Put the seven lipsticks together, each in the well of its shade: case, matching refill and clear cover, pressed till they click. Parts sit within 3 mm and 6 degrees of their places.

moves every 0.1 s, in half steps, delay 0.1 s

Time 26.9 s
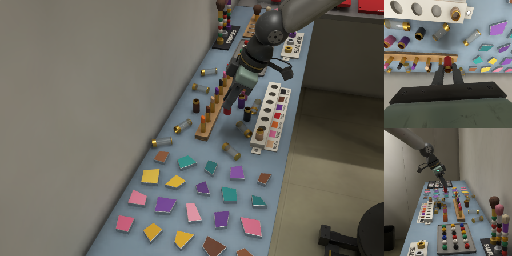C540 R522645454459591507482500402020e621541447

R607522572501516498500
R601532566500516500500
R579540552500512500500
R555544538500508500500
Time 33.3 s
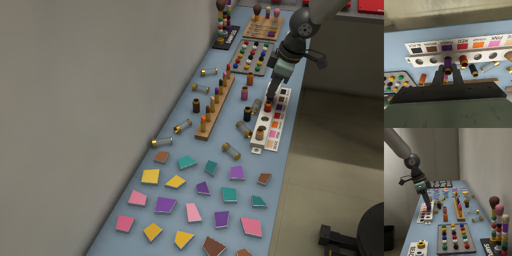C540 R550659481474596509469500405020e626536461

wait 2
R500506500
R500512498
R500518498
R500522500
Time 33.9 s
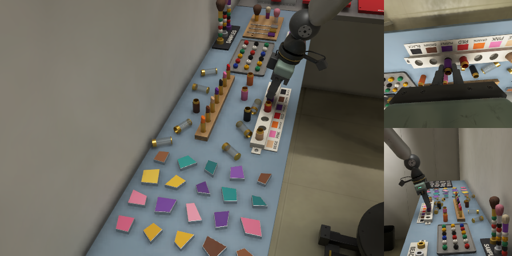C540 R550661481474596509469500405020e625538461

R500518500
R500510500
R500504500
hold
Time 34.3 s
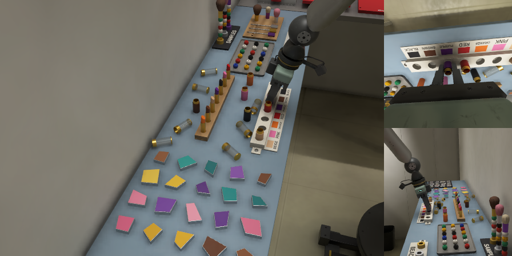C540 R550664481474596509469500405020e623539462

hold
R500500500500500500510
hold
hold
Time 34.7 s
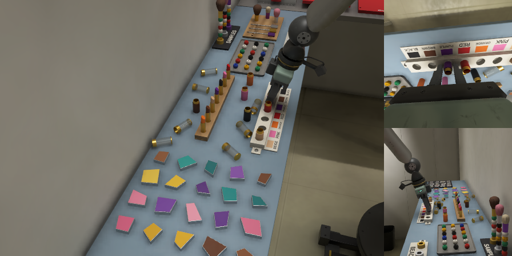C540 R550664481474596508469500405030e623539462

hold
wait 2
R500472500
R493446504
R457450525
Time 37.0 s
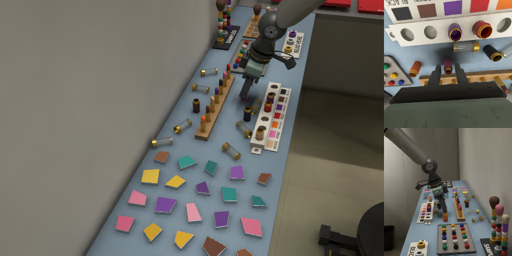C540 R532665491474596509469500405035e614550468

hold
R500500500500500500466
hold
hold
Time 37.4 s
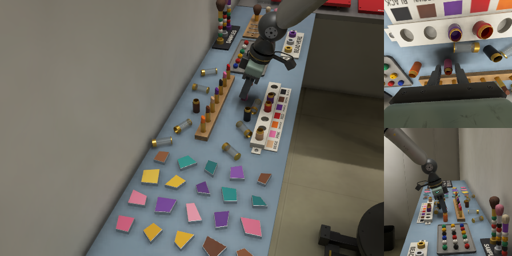C540 R532665491474596509469500405020e614550468

hold
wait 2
R500474500
R500446494
R509438461
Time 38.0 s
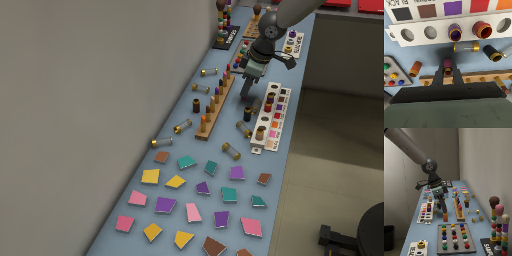C540 R532661491474596509469500405020e616547467

R516448424
R520466400
R523484393
R522500389
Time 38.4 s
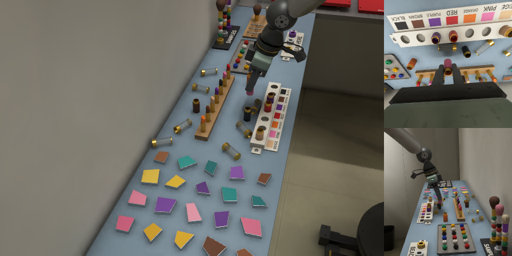C540 R536652474473596509469500405020e622539455

R520510392
R516524416
R513534443
R507530471
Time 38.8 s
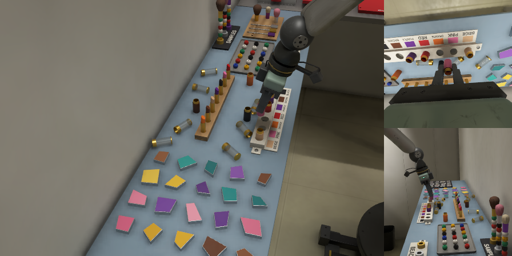C540 R540655453474596509469500405020e623539444

R502520491
R500510500
hold
hold
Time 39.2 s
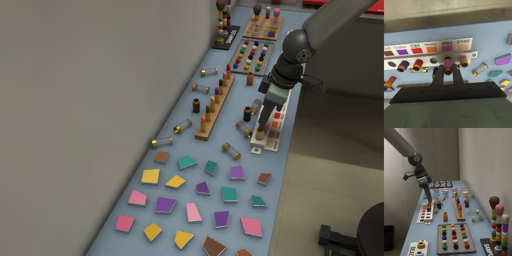C540 R541659451474596509469500405020e622541443

hold
hold
R498504500
R498510500
R500518500
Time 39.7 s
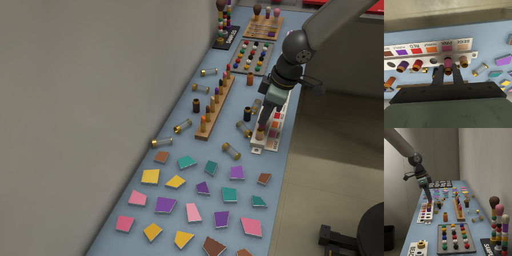C540 R540660451474596509469500405020e621541443

R502524500
R500520500
R498510500
R500504500
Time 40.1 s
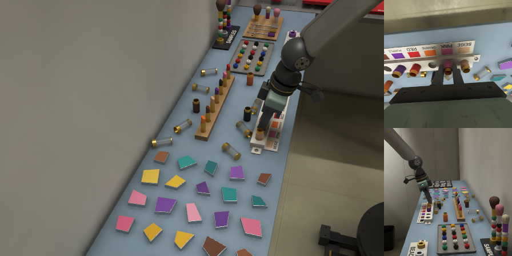C540 R540664451474596509469500405020e619543443

hold
hold
hold
R500500500500500500510
R500500500500500500509
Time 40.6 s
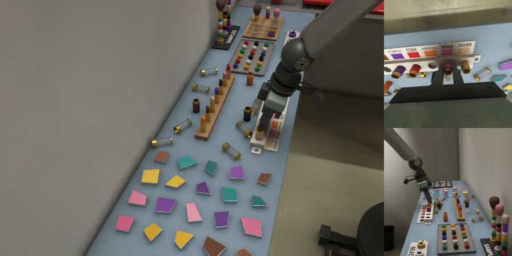C540 R541664451474596509469500405022e619543443

hold
hold
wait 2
R500472500
R497446505500496498500
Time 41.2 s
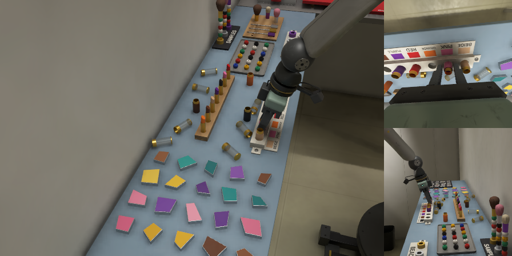C540 R541662451474596509469500405029e621542443

R487450522500478494500
R476474543501458487500
R470488553500448485500
R471496550499448486505
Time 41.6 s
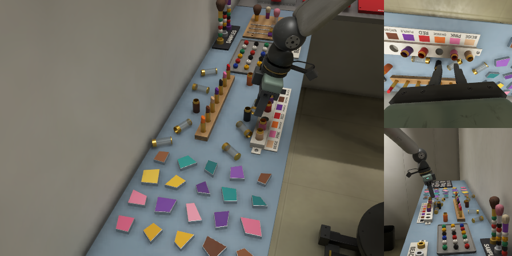C540 R536654459480598503496502400029e620542455

R477506541497458488500
R481512532498468492500
R490514517499482496500
R497516505
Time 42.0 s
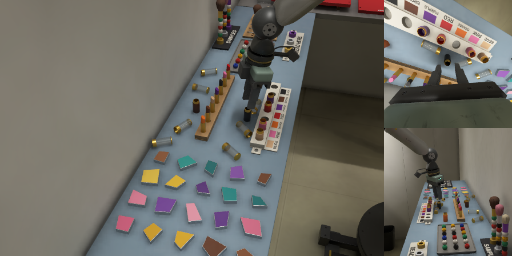C540 R532656466487599497521500402034e615548465

R500510500
hold
R500500500
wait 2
R500520498
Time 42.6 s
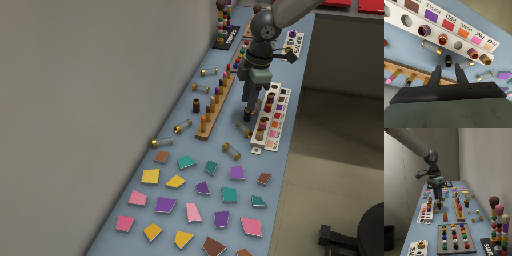C540 R532658466486599497521500402034e615548465

R500536498
R500536500
R500524500
R500514500
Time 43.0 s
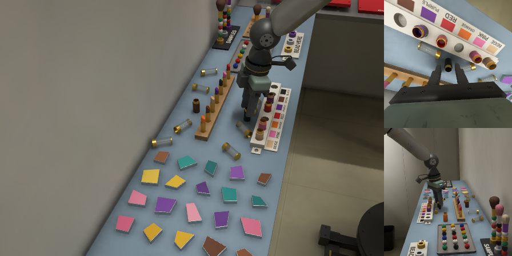C540 R532664465486599497521500402034e612552465

R500506500
hold
R500502500500500500466
hold
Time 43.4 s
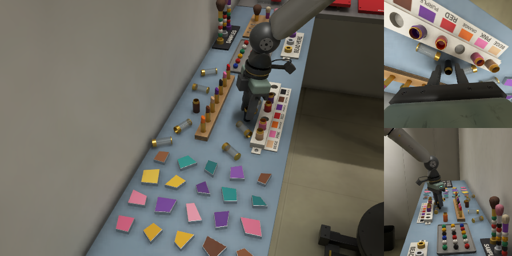C540 R532666465486599497521500402020e612552465

R500500500
hold
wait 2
R503472503
R507446511500504500500
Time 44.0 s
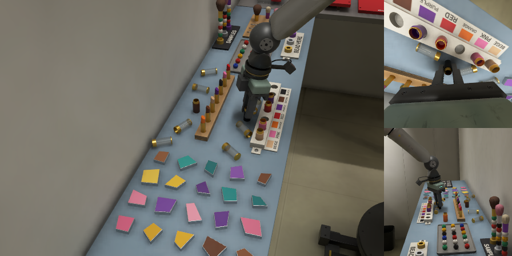C540 R532663466486599497521500402020e613551465

R526434537500516500500
R545440565500528498500
R560456584500536498500
R566480593500540500500
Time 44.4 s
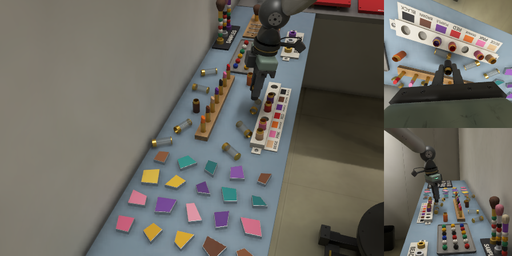C540 R541651478486599500502500400020e622541468

R567502597500540500500
R564516593500538500500
R549532572500530500500
R535540549500522500500
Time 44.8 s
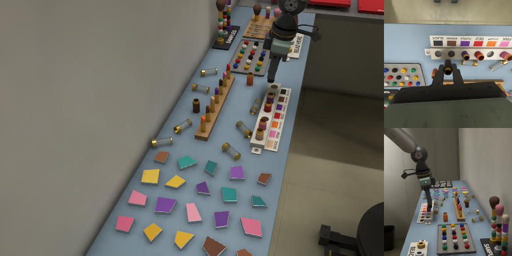C540 R555655499486599503472499404020e628537473

R516532525
R504518507502502500500
R500510500
hold
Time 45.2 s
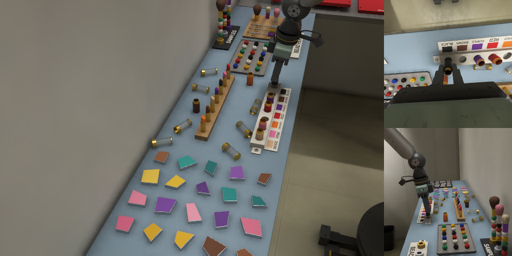C540 R557659501487599504470500405020e626539475

R500502500
hold
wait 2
R500504500
R500510498
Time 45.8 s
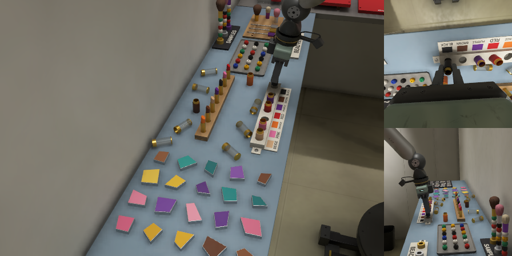C540 R557659501487599504470500405020e626539475

R500518498
R500522500
R500518500
R500512500
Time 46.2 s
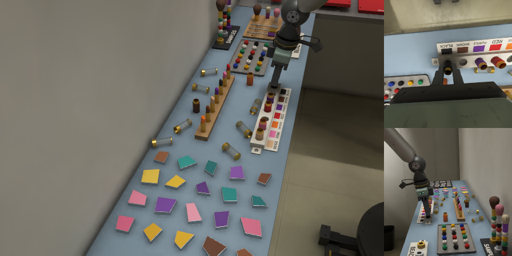C540 R557663501487599504470500405020e624541475

R500506500
hold
hold
R500500500500500500510
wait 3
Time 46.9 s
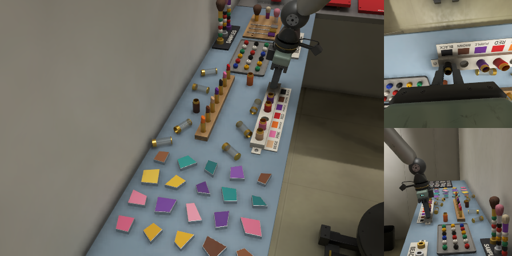C540 R557665501487599504470500405020e623542475

hold
hold
hold
hold
R500472500
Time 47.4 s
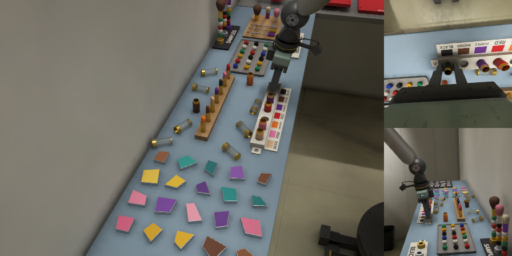C540 R557665501487599504470500405030e623542475

R493446506
R457450527
R419470549
R418494549
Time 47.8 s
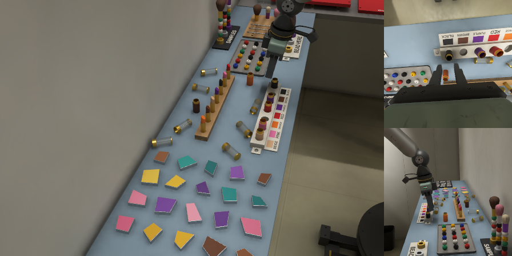C540 R547655506487599504470500405030e623543477

R439506538500500500504
R466514521
R489516507
R500510500
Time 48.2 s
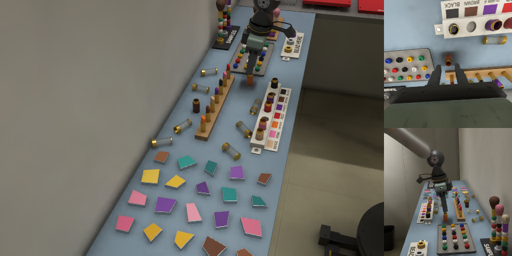C540 R539657511487599504470500405034e617550480

R500504500
hold
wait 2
R500520498
R501538498
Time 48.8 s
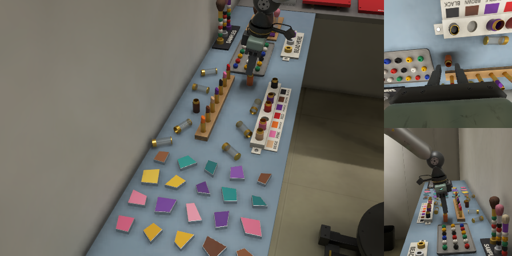C540 R539659511487599504470500405034e616551480

R500536498
R500522500
R500512500
R500506500
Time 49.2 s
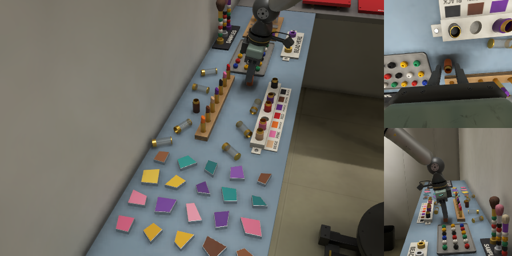C540 R539665511487599504470500405034e614554481

hold
R500502500
R500500500500500500466
R500500500
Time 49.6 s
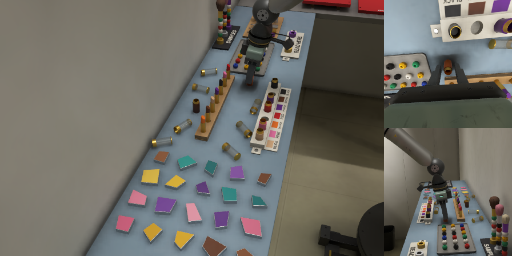C540 R539666511487599504470500405031e614554481

hold
hold
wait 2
R500476494
R502452483
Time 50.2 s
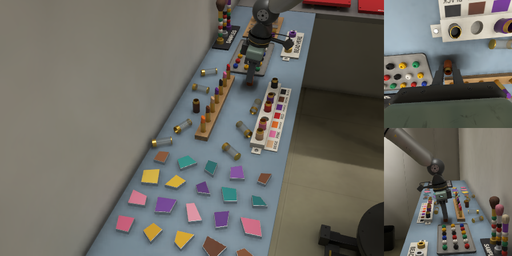C540 R539662510487599504470500405020e615553481

R504444451
R509450421
R510458401
R509466397
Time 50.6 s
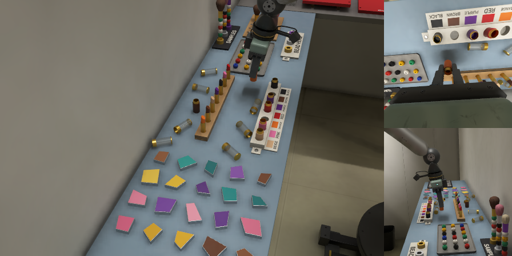C540 R541652495487599505470500405020e620544471

R509478395
R510488392
R511502394e508488440
R510516401
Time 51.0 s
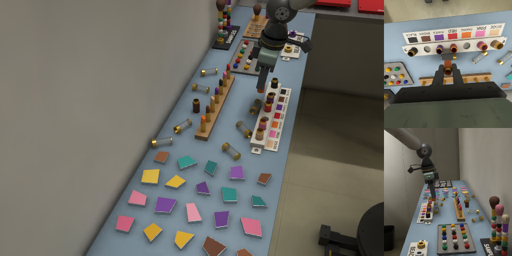C540 R543650472487599505470500405020e623539458

R506536426
R504548460
R502538483
R501520496
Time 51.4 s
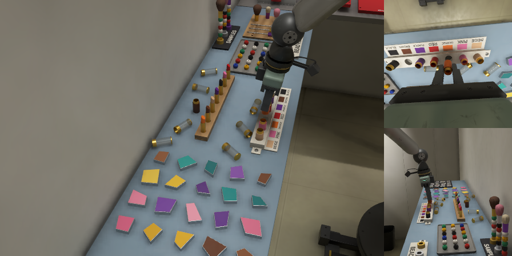C540 R544658461487599505470500405020e620541452

R500510500
hold
hold
R500500502
hold
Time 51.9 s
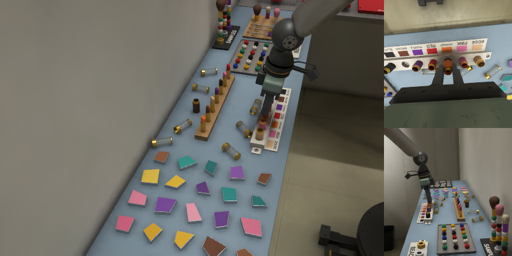C540 R544659461487599504470500405020e620542452

R500500500
hold
hold
R500504500
R500510500
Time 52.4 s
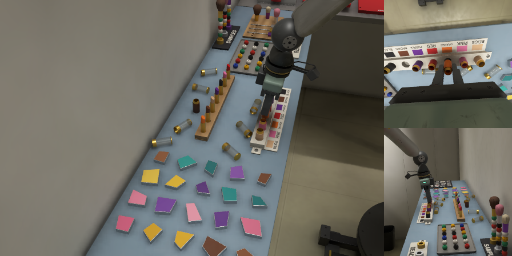C540 R544660461487599504470500405020e620542452

R500518500
R500522500
R500520500
R500512500
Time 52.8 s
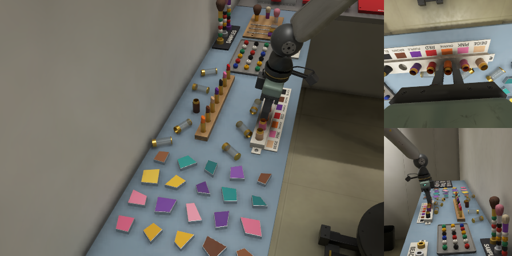C540 R544664461487599504470500405020e618544452

R500504500
hold
hold
R500500500500500500510
hold
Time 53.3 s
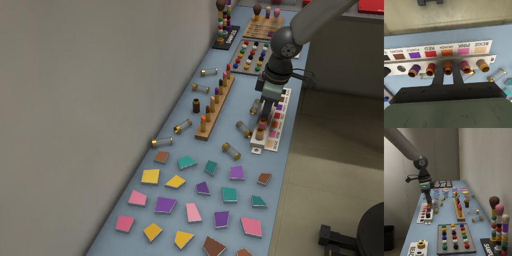C540 R544664461487599504470500405021e617544452

hold
hold
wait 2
R477484508501500504500
R452466516502500508500
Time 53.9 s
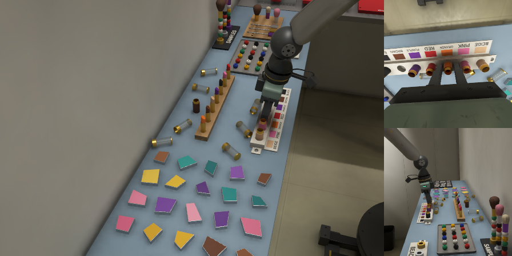C540 R542663461486599505470500405030e617544453

R424456525503500512500
R401452533504500516500
R390456538506500517500
R386462539507500519500
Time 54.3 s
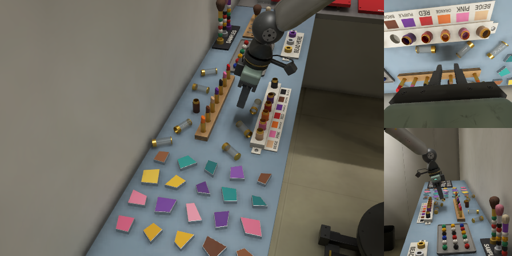C540 R522653468476597508470500405030e613549455

R382476540507500519500
R386492539507500519504
R414518528504500516500
R447540517503500512500
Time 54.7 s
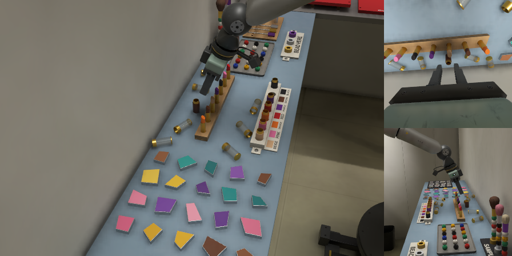C540 R497652476463592512469500405034e603564458

R473538509
R492524502
R500510500
hold
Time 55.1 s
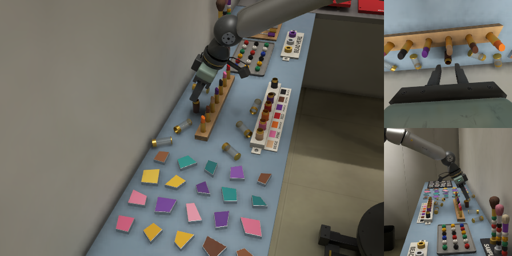C540 R495657477461591512469500405034e601569458

R500502498
hold
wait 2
R500518500
R500536500
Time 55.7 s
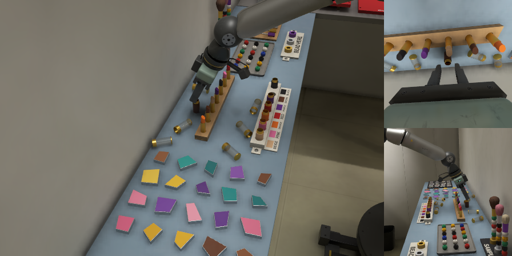C540 R495658477461591512470500405034e601570458

R502536500
R502524500
R500514500
R500508500
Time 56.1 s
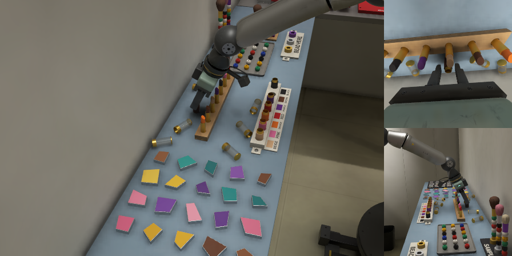C540 R495664477461591512470500405034e599573458

R500502500
R500500500500500500466
hold
hold
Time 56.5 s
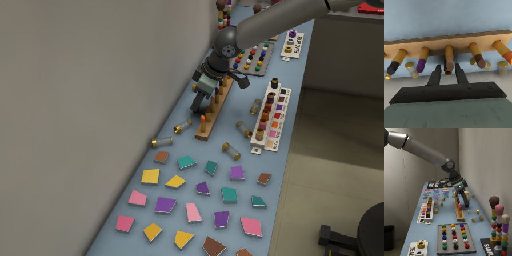C540 R495665477461591512470500405020e599573458

hold
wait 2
R500474500
R502444501
R519418503
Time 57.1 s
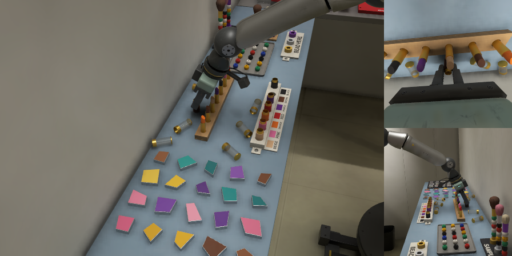C540 R495661477461591512470500405020e601569458

R539412509
R568430518
R595460524
R605488525
